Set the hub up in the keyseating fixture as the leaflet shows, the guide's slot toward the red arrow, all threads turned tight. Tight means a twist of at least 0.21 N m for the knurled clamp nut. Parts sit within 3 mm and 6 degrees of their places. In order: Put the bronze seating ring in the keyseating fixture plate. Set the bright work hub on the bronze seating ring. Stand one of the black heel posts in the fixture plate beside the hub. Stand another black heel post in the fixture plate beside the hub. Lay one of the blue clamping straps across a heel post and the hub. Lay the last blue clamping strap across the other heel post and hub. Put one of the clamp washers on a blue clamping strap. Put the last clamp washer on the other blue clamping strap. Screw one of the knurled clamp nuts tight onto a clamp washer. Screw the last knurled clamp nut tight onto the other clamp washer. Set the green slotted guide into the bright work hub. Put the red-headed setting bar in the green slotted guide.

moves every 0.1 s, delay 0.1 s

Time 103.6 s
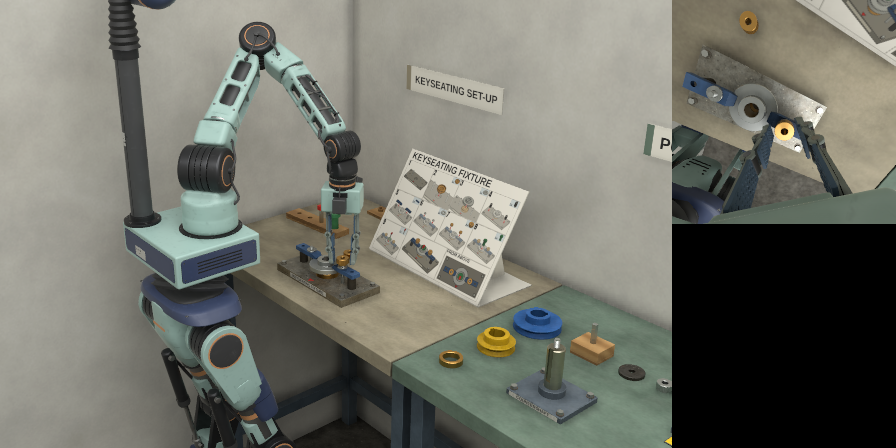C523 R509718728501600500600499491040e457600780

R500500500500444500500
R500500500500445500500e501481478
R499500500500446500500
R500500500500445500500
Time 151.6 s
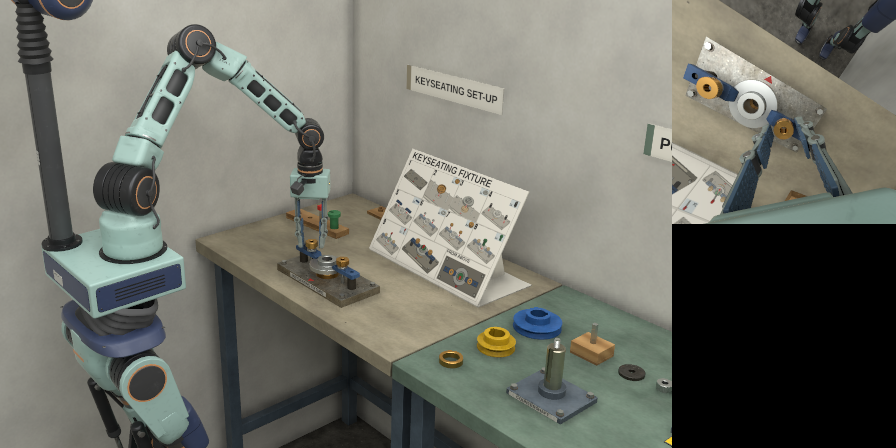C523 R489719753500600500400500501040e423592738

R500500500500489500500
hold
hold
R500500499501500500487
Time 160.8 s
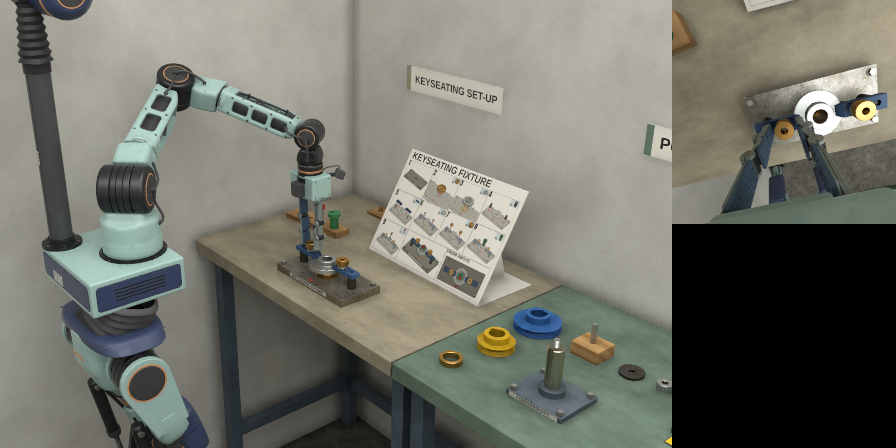C523 R489719753500600499570499429040e406622766

R500500500500443500500
R500500500500443500500e505484491
R500499500500443501500
R500500499500444501500
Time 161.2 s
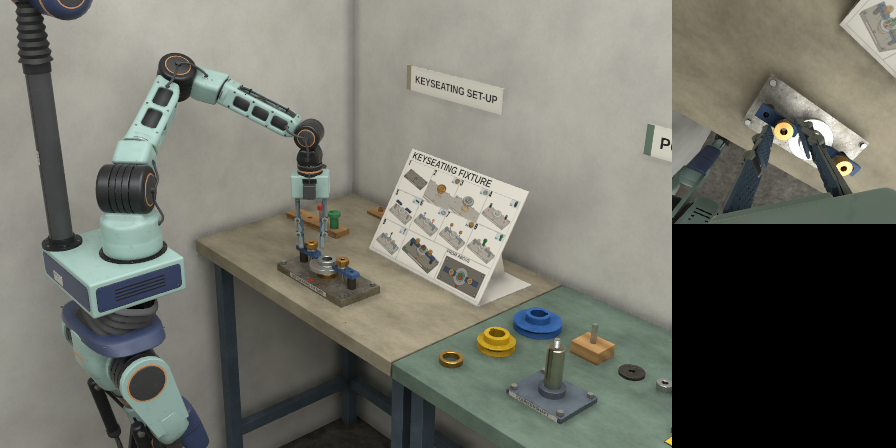C523 R489719753500600499599500517040e409613761

R500500500500442500500e506484488
R500500500500443500500
R499500501500443500500
R500500500500443500500e509484486
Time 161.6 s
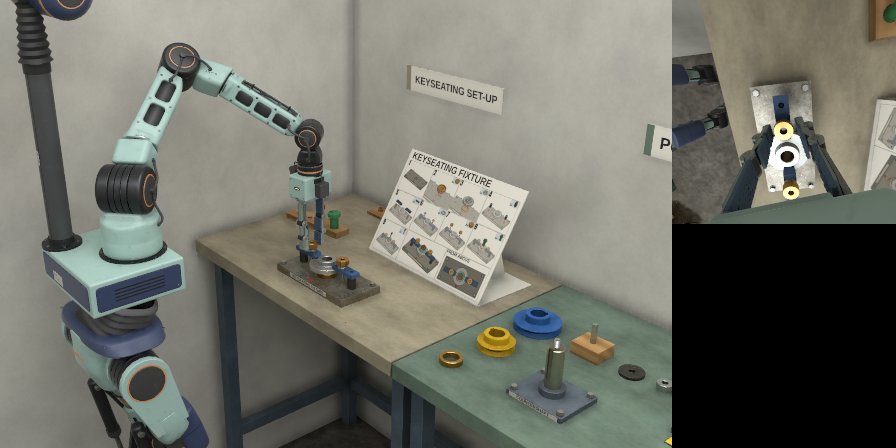C523 R489719753500600500560500580040e411608756

R500500499500443500500
R500500500500443501500e510486486
R500499500500443501500
R500500500500443500500
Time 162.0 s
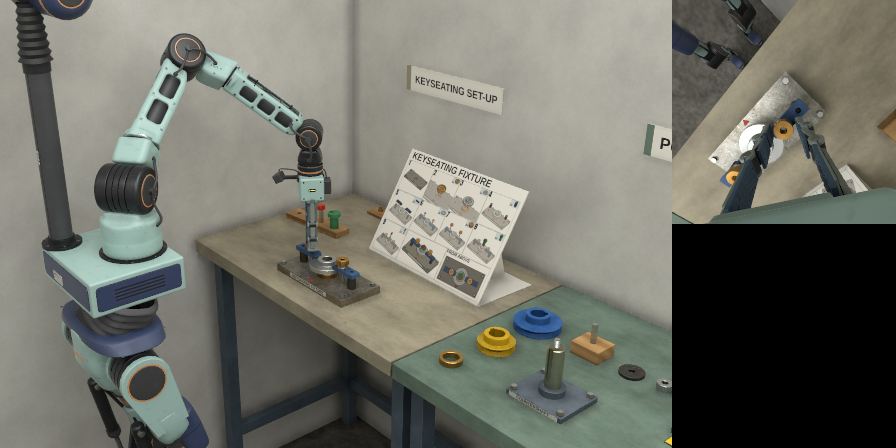C523 R489719753500600500478500598040e415601750

R500500500500443500500e509488484
R500500500500443500500
R500500500500443500500
R500499500500443500500e510490484
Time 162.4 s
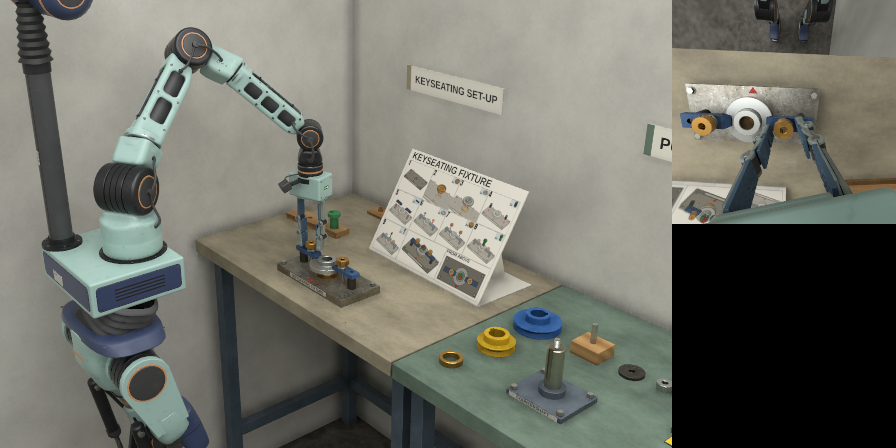C523 R489719753500600500407500537040e421594740

R500499500500447500500
R500500500500467500500
R500500500500488500500
hold
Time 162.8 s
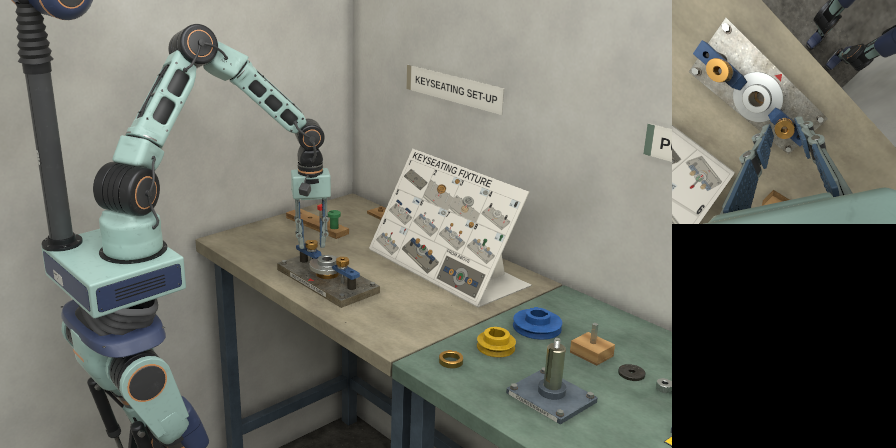C523 R489719753500600500401500486040e424592736

hold
R500500499500501500487
hold
R500500500
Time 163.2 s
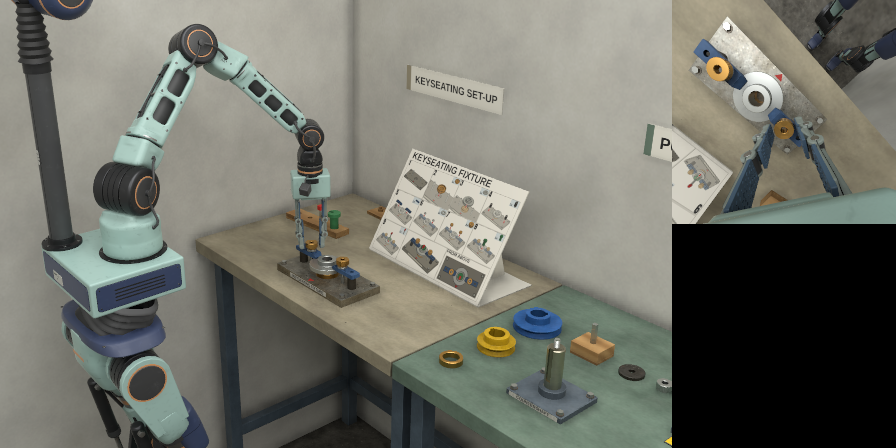C523 R489719753500600500401500487034e424592736

hold
R500500500500504500500
R500500500500524500495
R500500500500545500500e491509515
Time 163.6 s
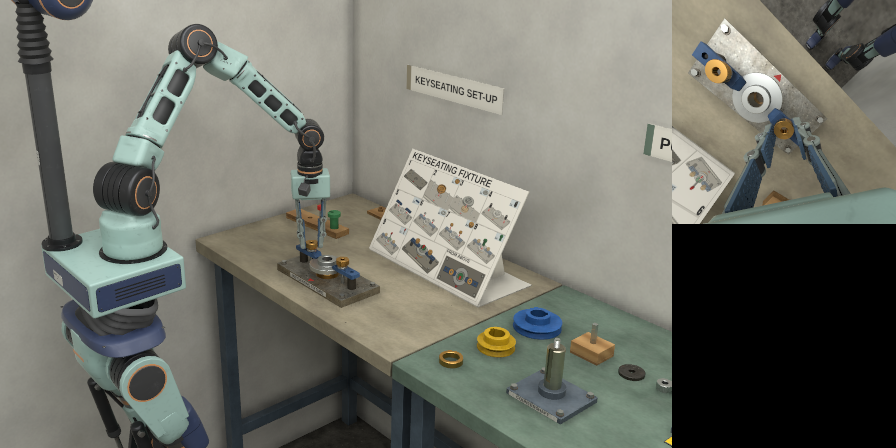C523 R489719753500600500400500502031e423592737

R500500500500554500500
R500500500500556500500
R500500500499556500500e489513519
R500500500499556500500
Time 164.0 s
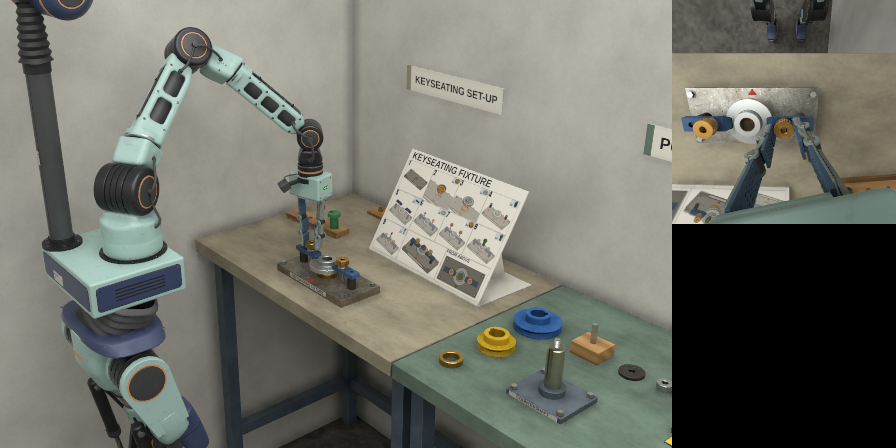C523 R489719753500600500427500568031e420595743

R500500500500555500500
R500500500500556499500e489515517
R500500501499556500500
R500500501499555500500
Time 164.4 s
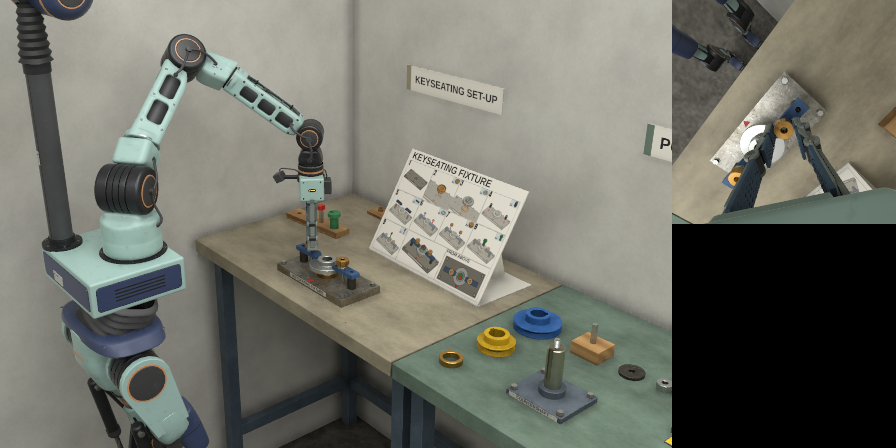C523 R489719753500600500513500599031e414603752

R500500501500555500500e490516516
R500500501500556499500
R500500501499556500500
R500500501500556500500e493517512
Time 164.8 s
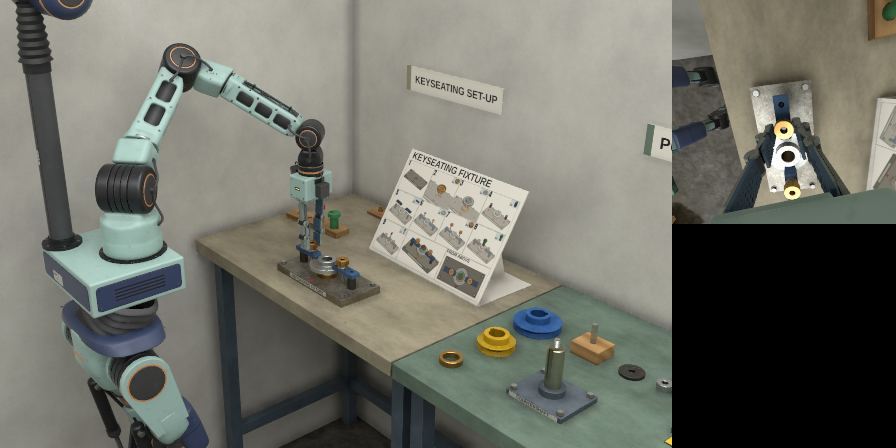C523 R489719753500600500583500556031e411610758

R500500501500556500500
R500500501500556500500
R500500501500556500500e493517511
R500500501500556500500
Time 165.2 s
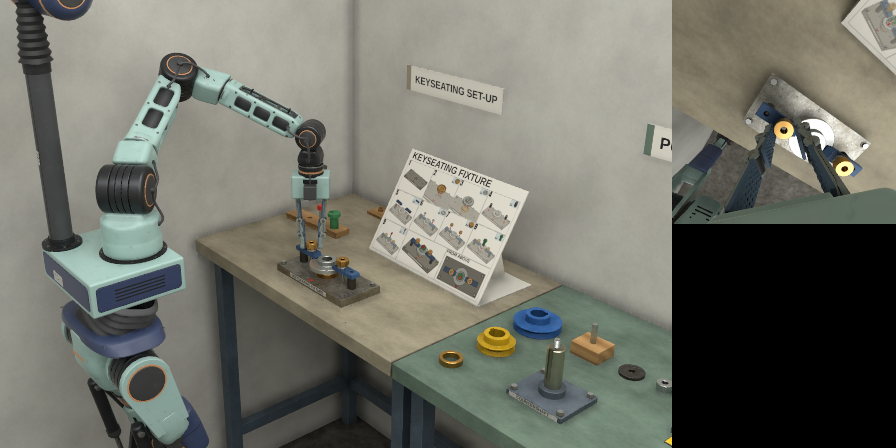C523 R489719753499600501599501485031e409615761

R500500501499555500500
R500500501499553500500e495515508
R501500501500539499500
R501500501500522499510
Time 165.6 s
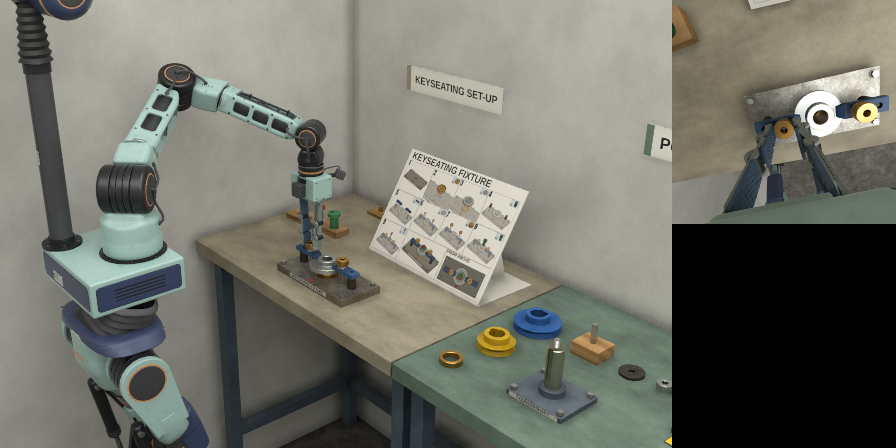C523 R489719753499600500559501420031e407622765

R501500501500509500509
R501500501500503500500
hold
R499500499500496500500
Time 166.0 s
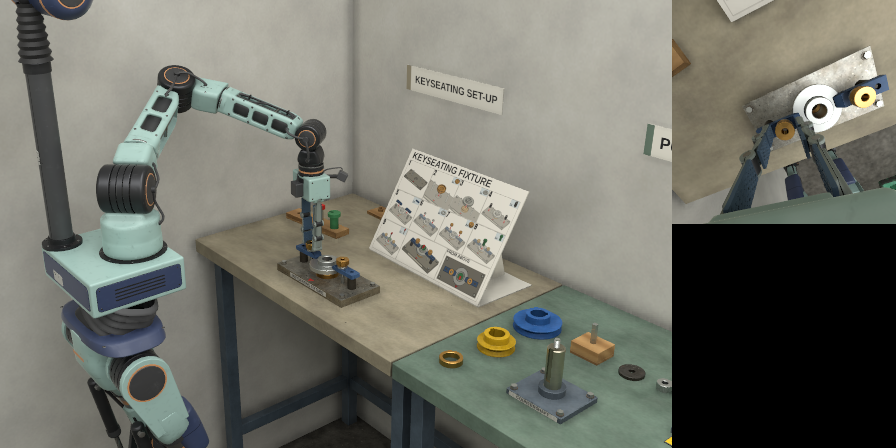C523 R489719753500600501548501412040e406623766

R499500500500475500500e500495498
R500500499500454500500
R500501499500445500500
R500500500500443500500e504485492
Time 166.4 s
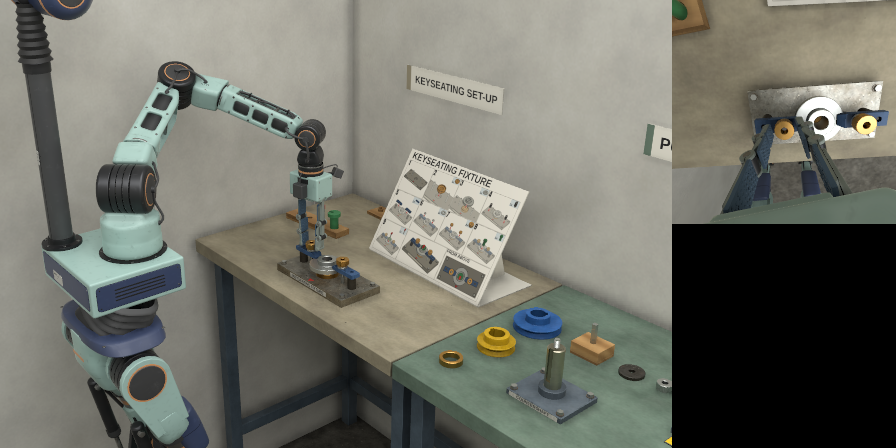C523 R489719753499600500582501443040e407621765

R500500500500443500500
R500500500500443500500e505485491
R500499500500443500500
R500500500500442500500e506484488
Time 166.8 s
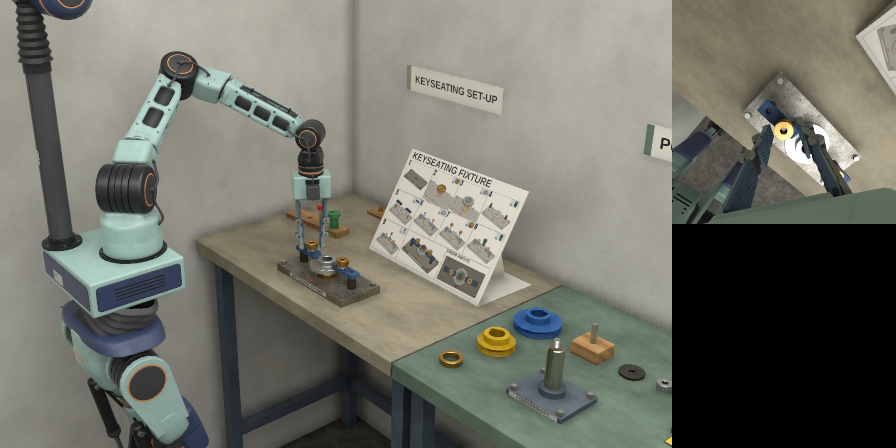C523 R489719753500600500593500536040e410612760

R500500500501443500500
R500500500501444500500e507484487
R500499500500443500500
R500500500500443500500
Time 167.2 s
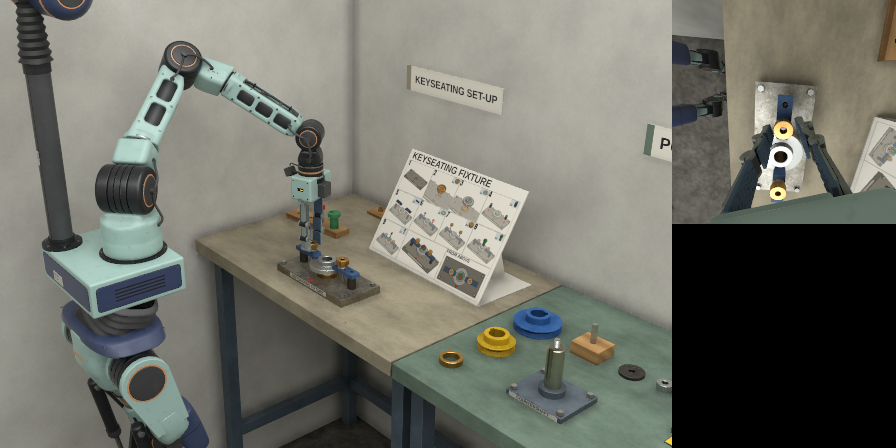C523 R489719753500600500544500590040e412606755

R500500500500443500500e509485486
R500500500500443500500
R499500501500443500500
R500500500500443500500e510488484
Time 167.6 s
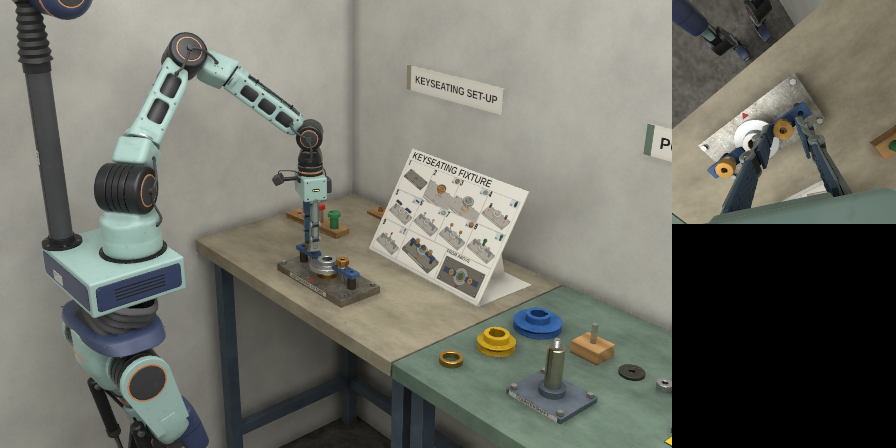C523 R489719753500600500451500587040e417598747

R500500499500442500500
R500500500500442500500e510490484
R500499500500443500500
R500500500500448500500
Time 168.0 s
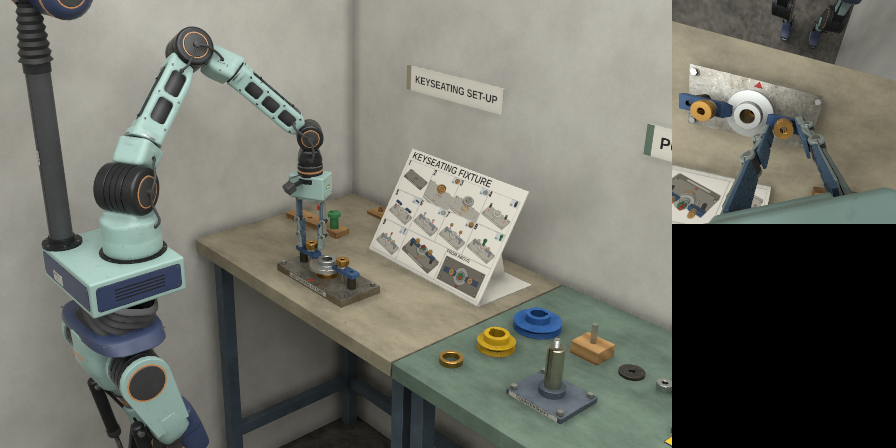C523 R489719753500600500402500518040e422594740

R500500500500468501500
R500500500500489500500
R500500500500498500500
hold
